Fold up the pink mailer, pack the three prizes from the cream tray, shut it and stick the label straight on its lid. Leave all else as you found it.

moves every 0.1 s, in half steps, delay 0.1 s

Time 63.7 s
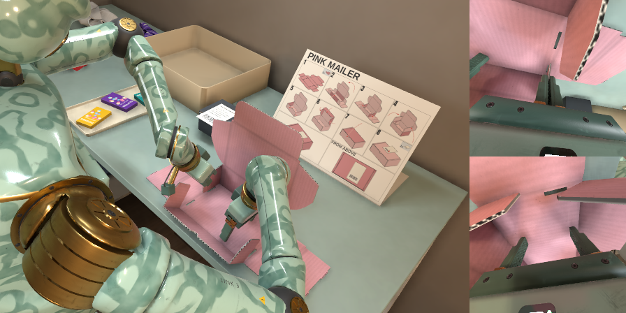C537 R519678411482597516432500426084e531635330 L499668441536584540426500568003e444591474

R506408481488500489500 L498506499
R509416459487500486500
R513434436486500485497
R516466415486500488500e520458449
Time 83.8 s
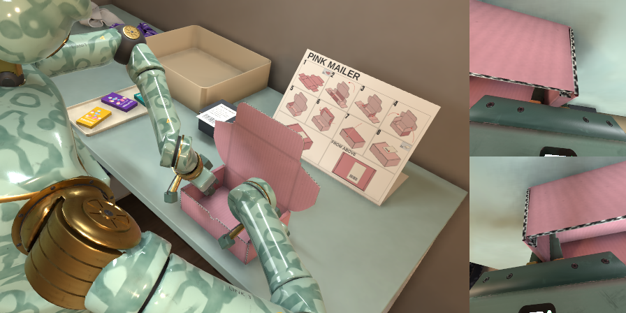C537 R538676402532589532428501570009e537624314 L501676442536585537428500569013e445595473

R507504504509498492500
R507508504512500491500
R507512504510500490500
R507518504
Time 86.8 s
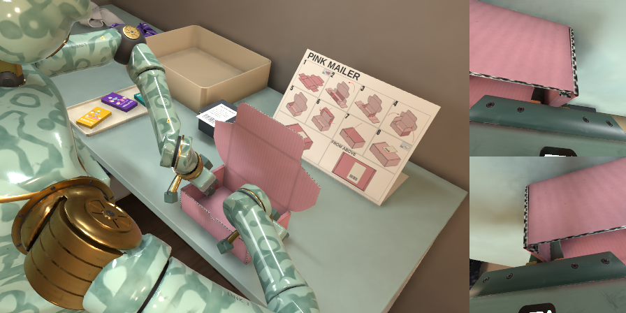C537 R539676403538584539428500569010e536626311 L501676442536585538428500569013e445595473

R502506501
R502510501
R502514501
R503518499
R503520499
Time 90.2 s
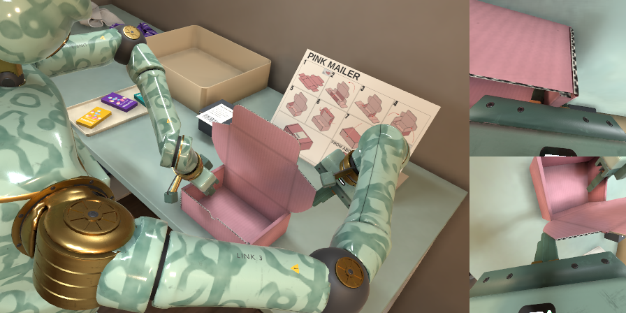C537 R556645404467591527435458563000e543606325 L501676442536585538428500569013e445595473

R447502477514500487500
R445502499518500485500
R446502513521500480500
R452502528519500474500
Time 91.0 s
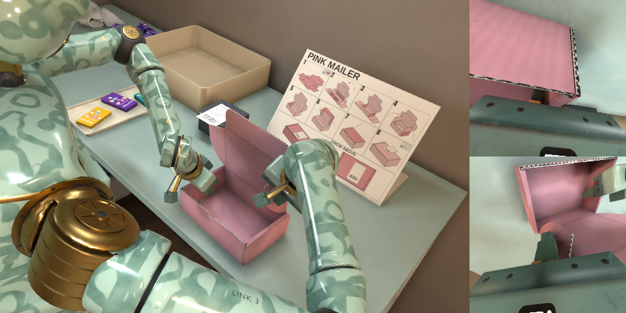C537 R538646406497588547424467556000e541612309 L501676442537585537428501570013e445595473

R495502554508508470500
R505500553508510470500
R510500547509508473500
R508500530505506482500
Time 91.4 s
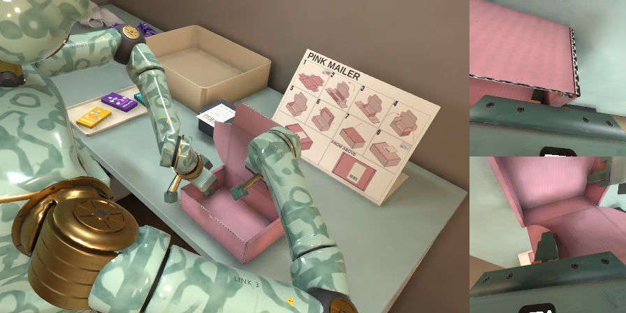C537 R536646416518584551422481559000e541615319 L501676442536585537428500569013e445595473

hold
R503500504
hold
hold
hold
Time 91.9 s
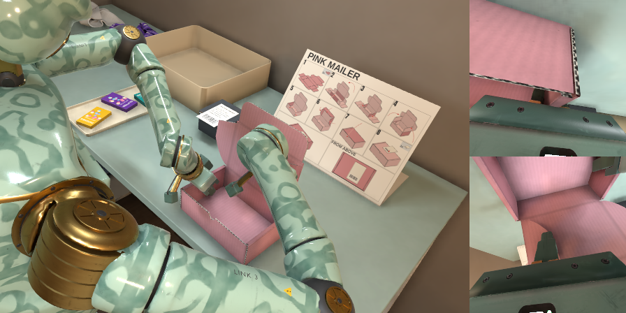C537 R537646420526581553422486561000e541616323 L501676442536585537428500569013e445595473

hold
hold
R503502502
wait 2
R501500503
hold
R499500497
R491502472492498509500
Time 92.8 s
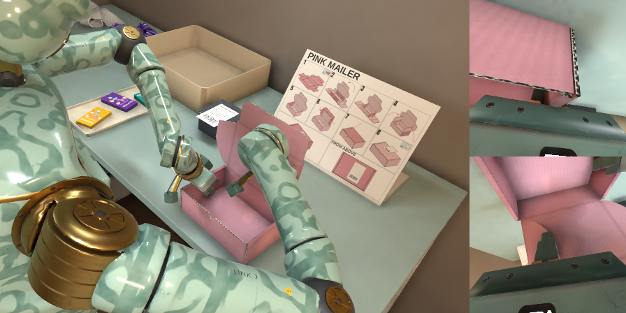C537 R537646420526581553422486561000e541616323 L501676442536585537428500569013e445595473

R480502445485496519510
R481506427481496526508
R488514424479498529521 L500514504505498496510
R504524429477498533500 L502500505
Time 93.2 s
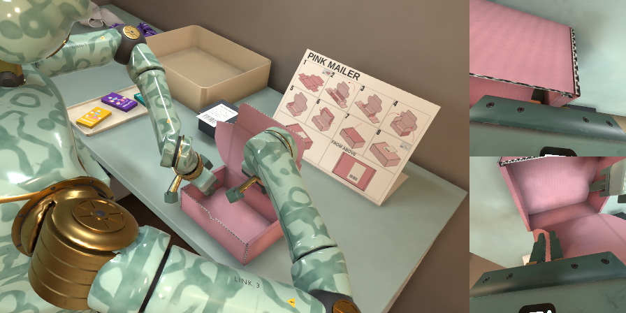C537 R533647408514589545423481561010e541613316 L501676442536585538428500569013e445595473

R516530431477498533538 L502484505503500499500
R520534431479498534500 L500454500496500507500
R520534431480498532526 L492428493484502516500
R517544438482498529500 L483418493478504522500
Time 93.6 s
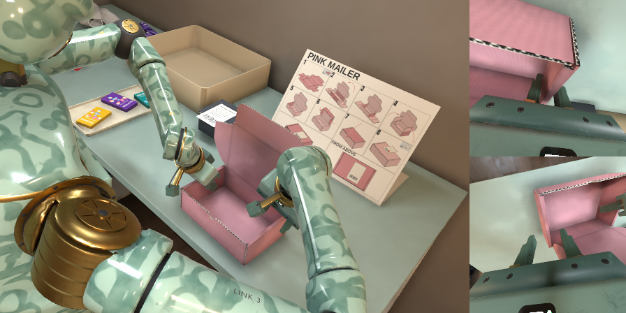C537 R537653394491595531428473563063e541610306 L501670442533588535428499569023e445592474

R514552451484498523519 L476422498476510526500
R508552470490498513500 L467446506482520524503
R503546486494500506500 L457470519486530520510
R499532497 L450488527490534517500
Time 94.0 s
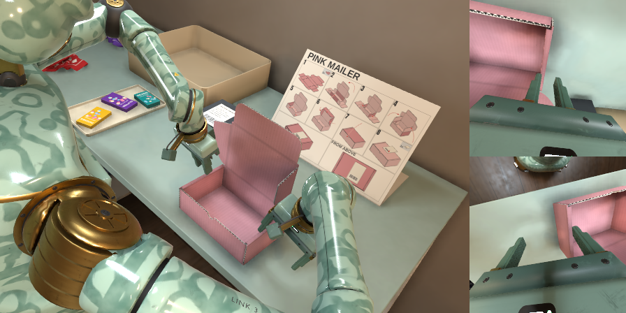C537 R539663385478595522431469565094e539612302 L495657442521596520435498576033e437581479

R500522500 L448496531491536516508
R500516500 L449500529494536515500
R499522497 L449502529494536515508
L452500533494536515500
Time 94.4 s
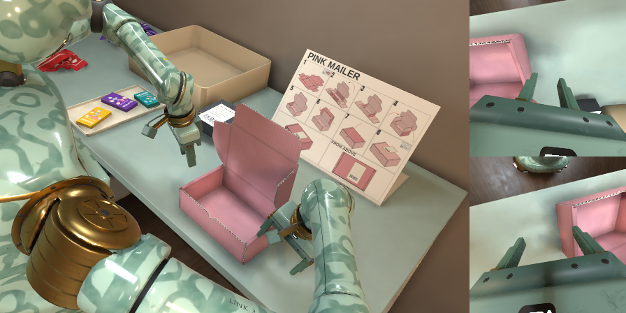C537 R539666385477595523431467565094e538613302 L484656449514598510458497591049e425582487

L452500533494536515509
L450500532494538515500
L448500535494536515508
L444502546495536513500
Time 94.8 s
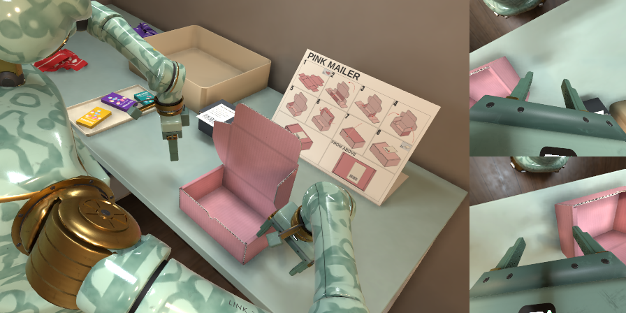C537 R539666385476594524432466565094e538614301 L474656455506600503484498599066e414584492

L440504562496534511506
L437508579498528508500
L437510591500522504500
L436510597501520503500
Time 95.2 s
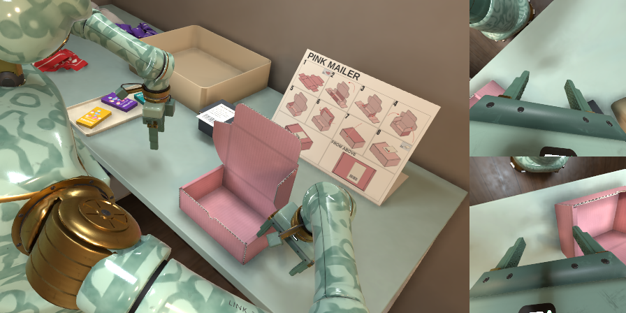C537 R539666385475594524432465565094e538614301 L461657469500600500506500600072e398587495

L438510598501520503500
L438510598502518501500
L439510596502518501500
L439510596500518500500
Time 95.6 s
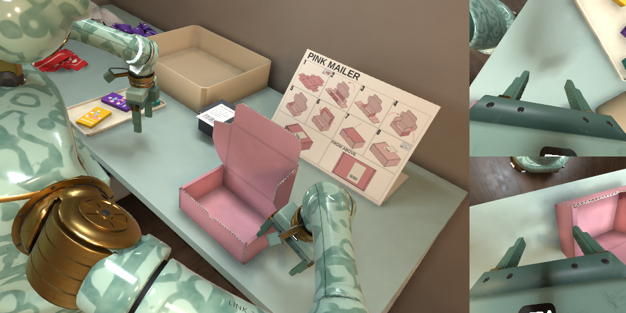C537 R539666385475594524432465565094e538614301 L448659489500600500520500598072e379590495

L438510598499518502500
L438512598501518503500
L439510596502518501500
L438510598502518501500
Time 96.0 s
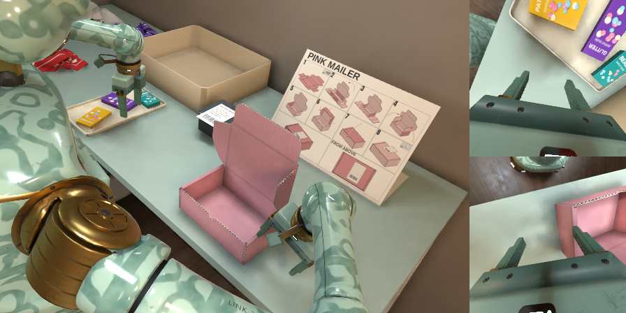C537 R539666385476594524432465565094e538614301 L437661507500600499531501595072e368592492

L438510598502518501500
L440510599502518501500
L442510594500518500500
L447508585500516500500e508498502
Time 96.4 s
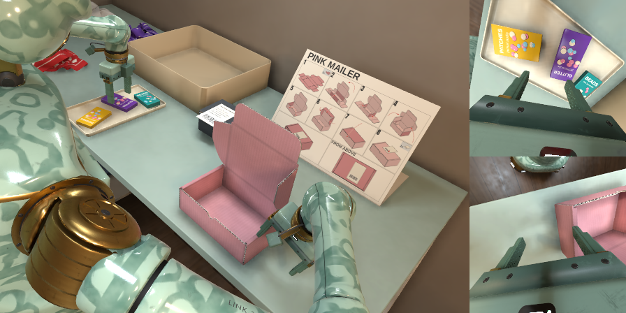C537 R539666385476594524432465565094e538614301 L422663530500600499545501589072e364594491

L458508570502514501500
L475502544
L494502515
hold
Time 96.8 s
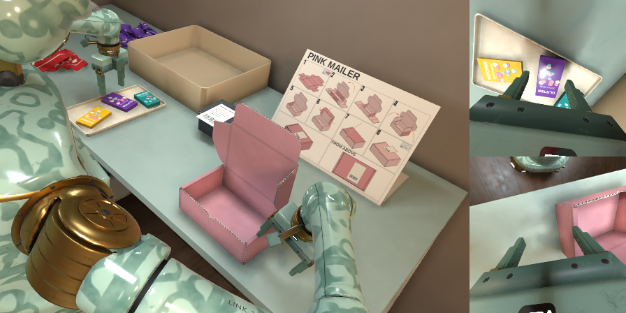C537 R539666385476594524432466565094e538614301 L414665542500600499552501586072e366594491

hold
hold
hold
L518524496500494500500
L534546492500490500500
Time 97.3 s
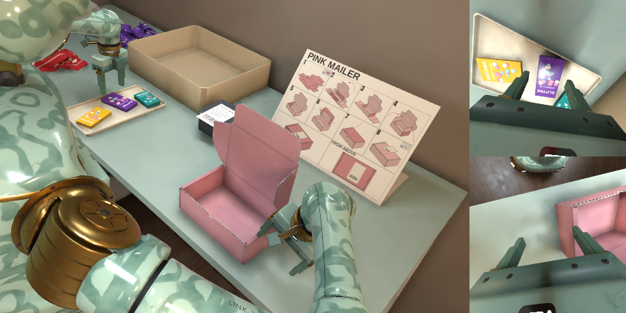C537 R539666385476594524432466565094e538614301 L414665542499600500552500586072e366594491

L532552493500492500500
L516542495
L505532498501498498500
L503522499
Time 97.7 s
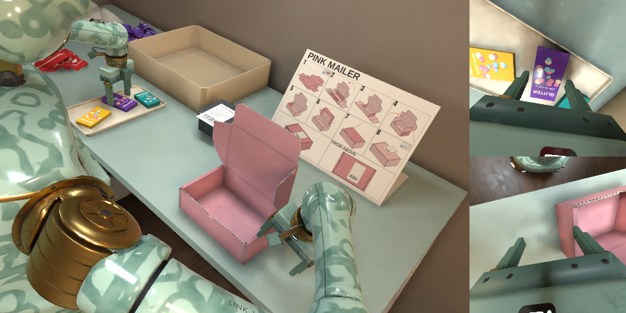C537 R539666385476594524432466565094e538614301 L419674541499600500547501588072e371597493

L503510499
hold
L500500500
L500500500500500500479
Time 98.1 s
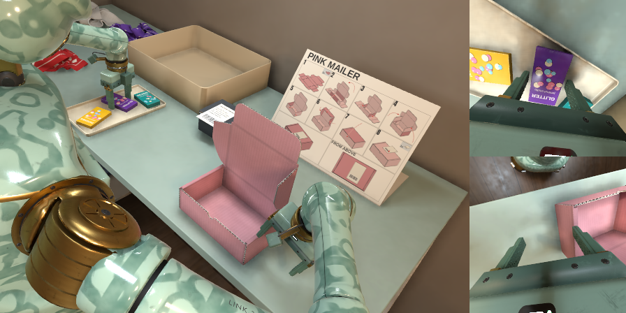C537 R539666385476594524432466565094e538614301 L420677541500600500547500588072e371598493

hold
hold
hold
L503494499500500500493
L506462494500498500500
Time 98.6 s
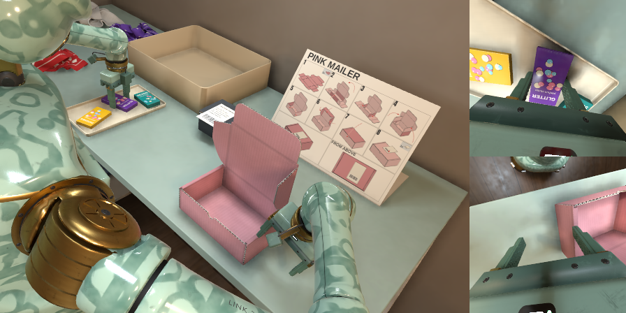C537 R539666385476594524432466565094e538614301 L420677541500600500547500588058e371598493

L512432484500496500500
L529428457500490500500
L545448429499484502500
L555468411499480502500
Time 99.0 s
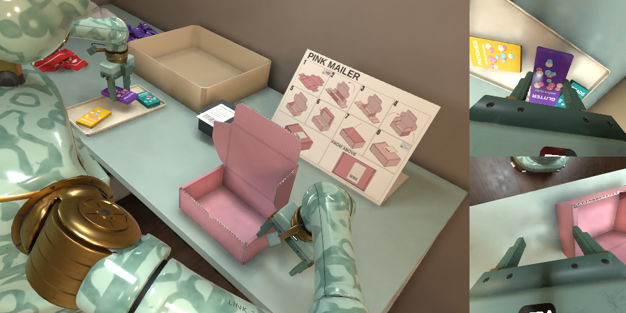C537 R539666385476594524432466565094e538614301 L422667536501600500544499590057e368595492

L559480404499478502500e502486501
L560486401500476500500e511486504
L562488402498476499500e519488506
L560488403498478499500
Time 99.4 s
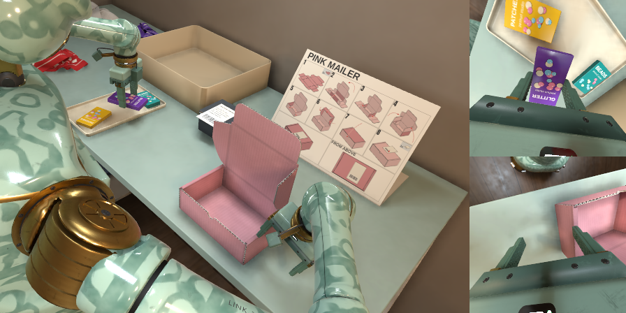C537 R539666385476594524432466565094e538614301 L434662517500600501529499596058e368592492

L560488401498478499500
L560486401500478500500
L560488401499478502500
L560488401497478501500
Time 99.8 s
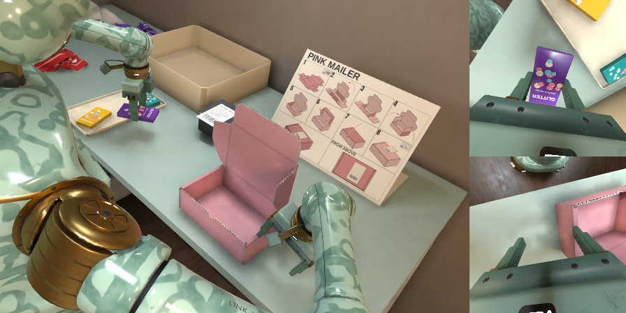C537 R539666385476594524432466565094e538614301 L444659500500600501515499599058e375590494

L560488403498478499500
L560486403499478497500
L562486402500478500500e588476499
L566488404500478500500e599474492
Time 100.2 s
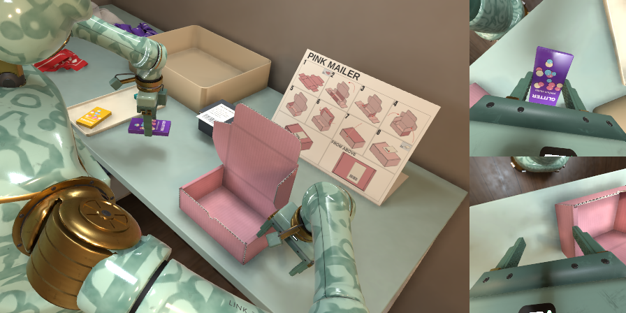C537 R539666385476594524432466565094e538614301 L457657477500600500497500600058e390587495

L567492409498476499500e598476484
L573494415498474499500
L580496419498472499500
L585498422500472500500
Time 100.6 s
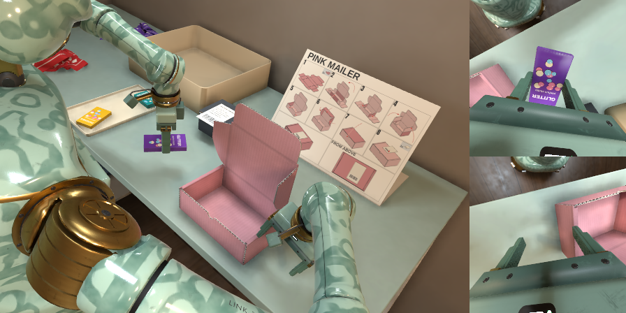C537 R539666385476594524432466565094e538614301 L471655458499600500480500598058e411582492

L586500425499472497500
L588500426499472497500
L588500426499470497500
L588500426501470498500
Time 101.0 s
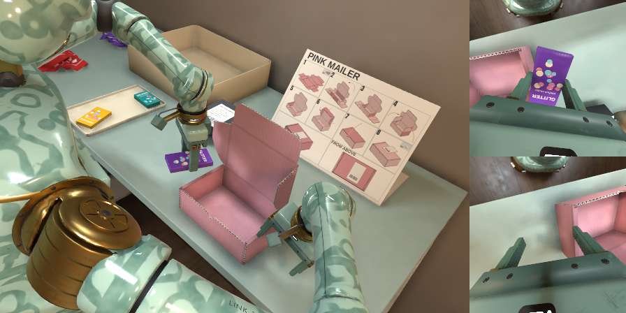C537 R539666385476594524432466565094e538614301 L489655441499600500460500592058e433580482

L588500426501472498500
L588500426499472497500
L587504427499472497500
L581522433499474497500
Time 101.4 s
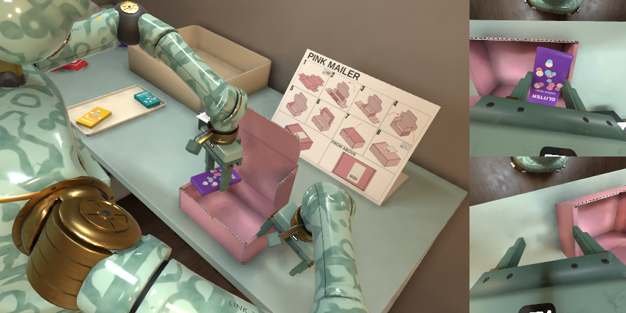C537 R539666385476594524432466565094e538614301 L506655426499600501442499581057e451580466

L570546445499478497500
L547572469499486497500
L525586493501494498500
L510576503
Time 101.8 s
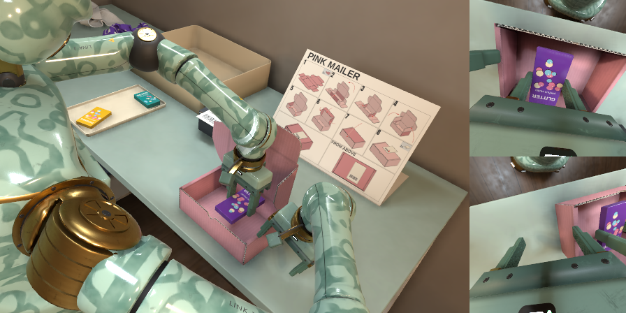C537 R539666385476594524432466565094e538614301 L520663414499600500430499571057e462588450

L506556506
L503534506
L500522504
L501514503
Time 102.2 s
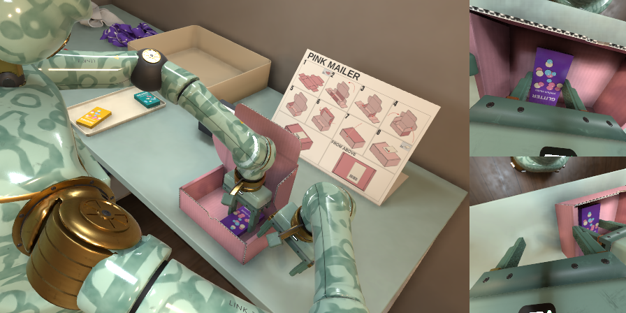C537 R539666385476594524432466565094e538614301 L522676415499600500429499571057e463597447

L501510503
L502506501
L502504501500500500500
hold
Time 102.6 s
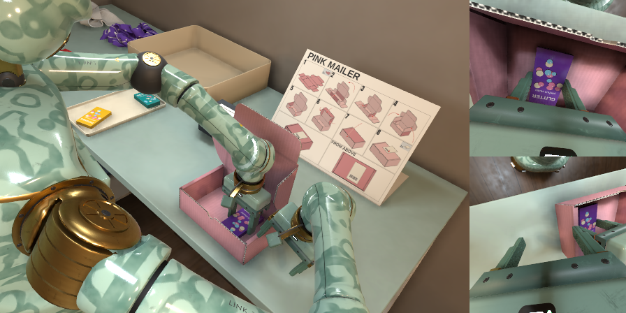C537 R539666385476594524432466565094e538614301 L522677415500600500429500571057e462598447

hold
L502500501500500500500
hold
hold
L500500500
L500500500500500500512
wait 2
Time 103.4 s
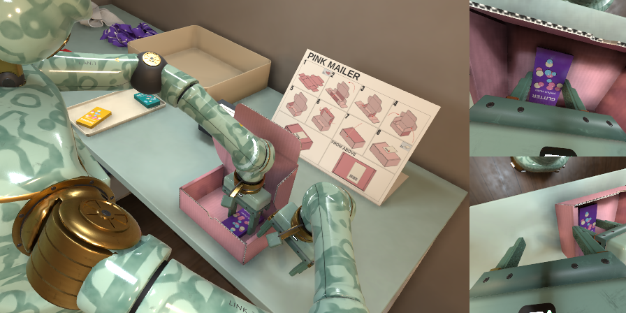C537 R539666385476594524432466565094e538614301 L522677415500600499429500571063e462598447

hold
L500486500
L498454499
L494422499502498501500
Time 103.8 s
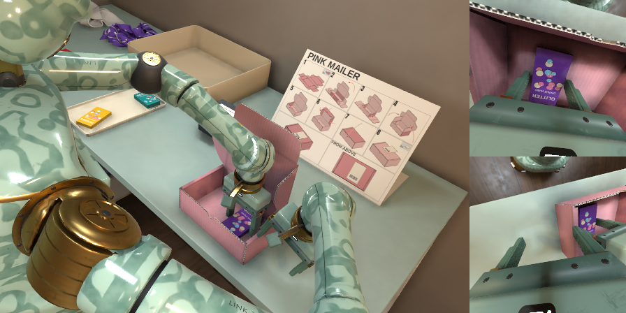C537 R539666385476594524432466565094e538614301 L522676415500600499429500571069e462598448

L484402505
L465412517500496500500
L441442540500492500500
L419474558499490502500
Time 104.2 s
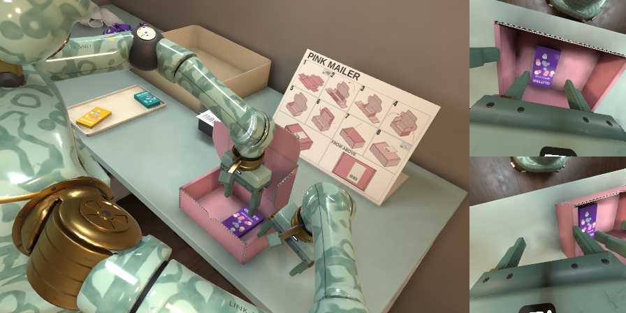C537 R539667385476594524432466565094e538614301 L518659416500600500428500570069e459585454

L409492568499488502500
L406500569499488502500
L407502567501488503500
L409502568501488503500
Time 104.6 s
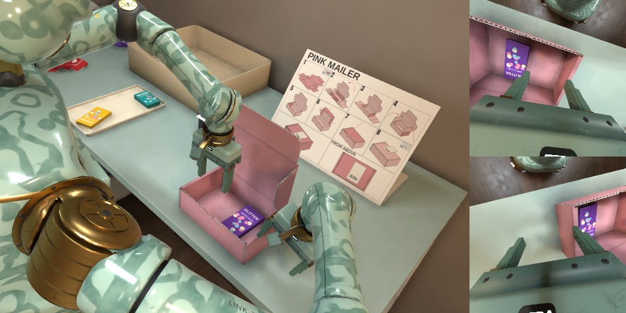C537 R539666385476594524432466565094e538614301 L500655429501600500423501564069e446578471

L408504570501488503500
L406504569498488503500
L408504570498488503500
L410506571501488503500
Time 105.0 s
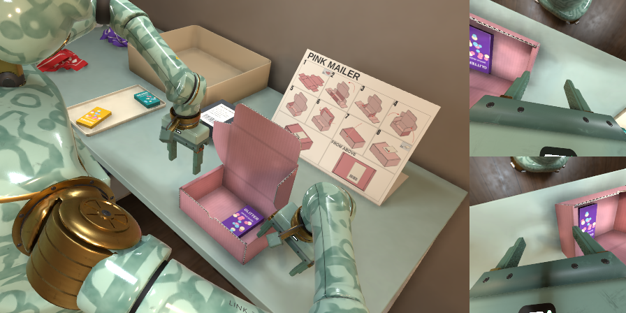C537 R539666385476594524432466565094e538614301 L481656442501600500418501557069e428575484

L410508573501490503500
L411510576501492503500
L411512576501494503500
L414512575501494503500
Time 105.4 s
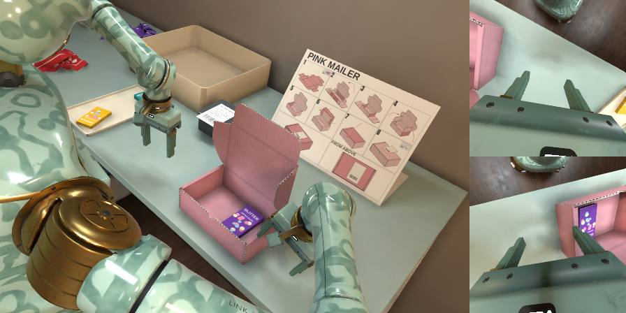C537 R539667385476594524432466565094e538614301 L465657455500600500415501552069e406576493

L413512577501494503500
L415512578
L413514577499494502500e379542487
L414514575501494503500
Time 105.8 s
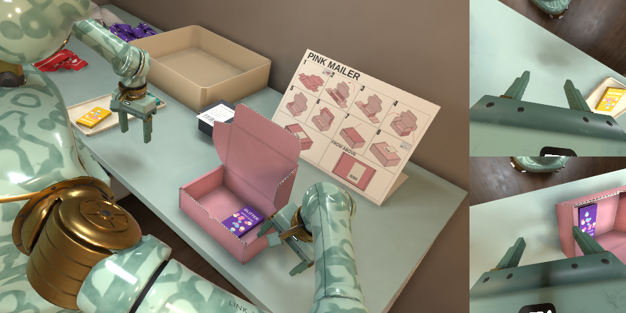C537 R539666385476594524432466565094e538614301 L445659473500600500412500548069e380581494

L413514577501494503500
L415512578502494501500
L415512578502494501500
L413512577501494503500
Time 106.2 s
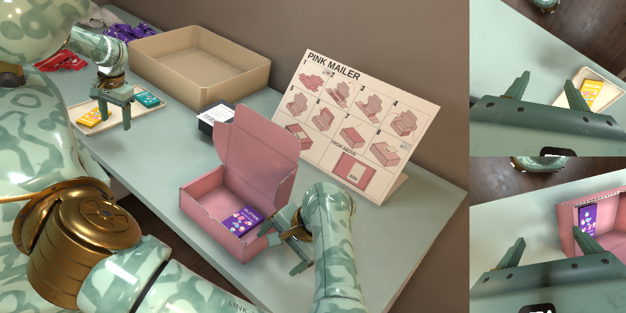C537 R539666385476594524432466565094e538614301 L428661489501600500411501545069e358589488

L413512577501494503500
L418512573501494503500
L427510564
L445508549501496503500
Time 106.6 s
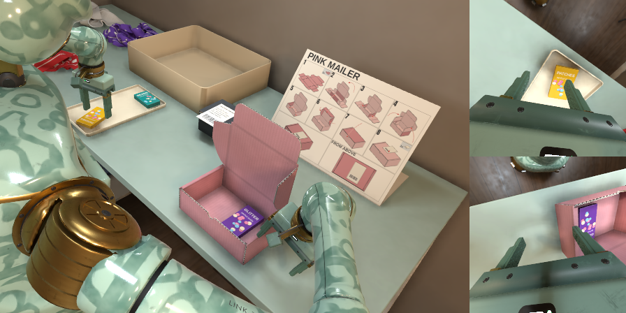C537 R539666385476594524432466565094e538614301 L411664504500600500409501541069e344594480

L471506527
L491502508
hold
L500500500
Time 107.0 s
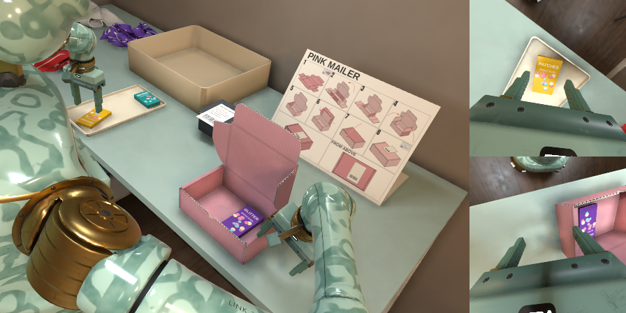C537 R539666385476594524432466565094e538614301 L403665511500600500408500539069e341595478

hold
hold
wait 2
L507524513
L512548523500500500503
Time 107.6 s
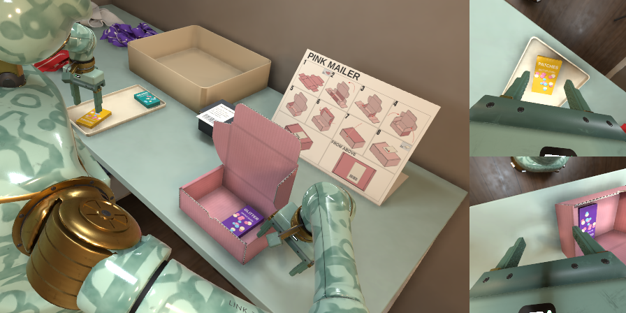C537 R539666385476594524432466565094e538614301 L403665511500600500408500539069e341595478

L511552522
L506542510
L501530503
L500522500
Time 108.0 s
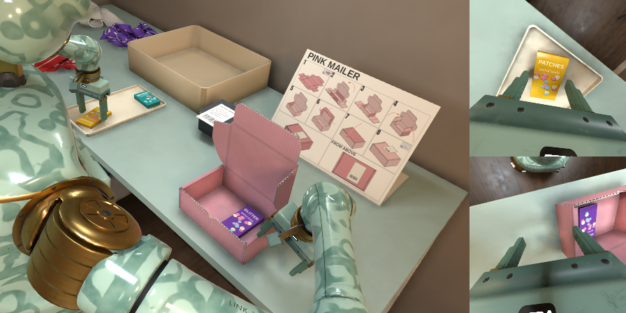C537 R539666385476594524432466565094e538614301 L405675514499600500408499539072e346594482

L502510501
L502504501
hold
L500500500500502500478
hold
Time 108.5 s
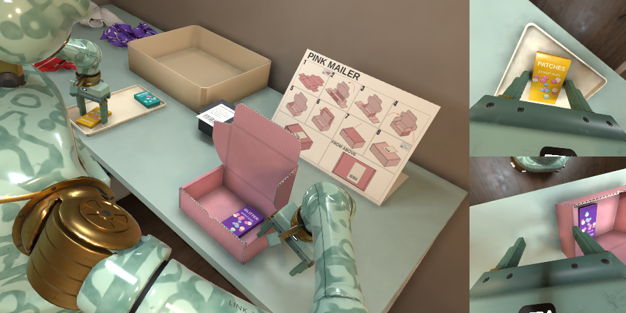C537 R539666385476594524432466565094e538614301 L405677515500600500408500539072e347594482

L500500500500500500500
hold
L504480497
L511446492500500500493
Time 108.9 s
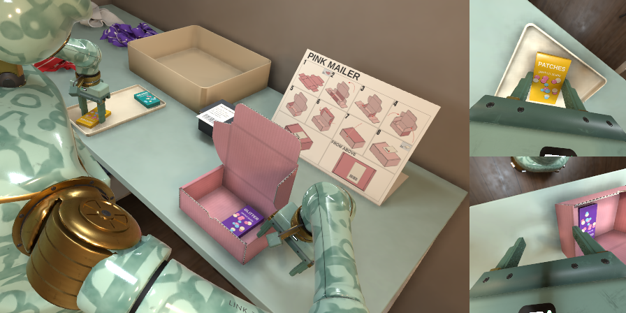C537 R539666385476594524432466565094e538614301 L405677514500600500408500540056e347594482

L527428476500502500504
L549438454500504500500
L569458435500506500500
L578476427498506499500
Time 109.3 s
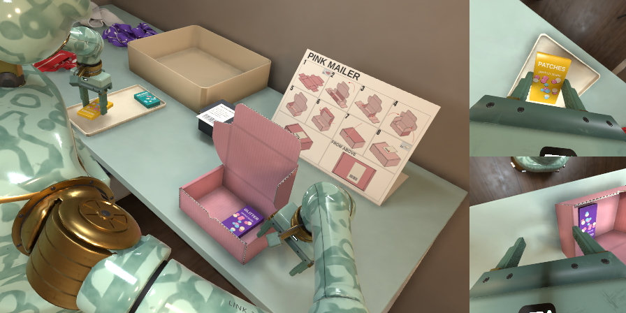C537 R539666385476594524432466565094e538614301 L410666509500600501409500541056e346594481

L580486423497506501500
L581488422498506499500
L581488422498508499500e573478534
L581488422498508499500e583474533
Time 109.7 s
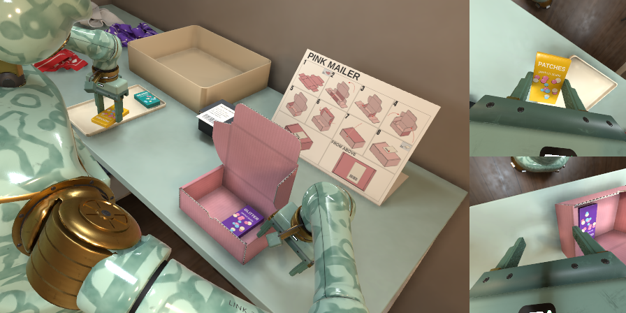C537 R539666385476594524432466565094e538614301 L426661494499600500411499545056e356591488

L580488423500506500500e593474530
L581488422498506499500
L581488422498506499500
L578488422498506499500
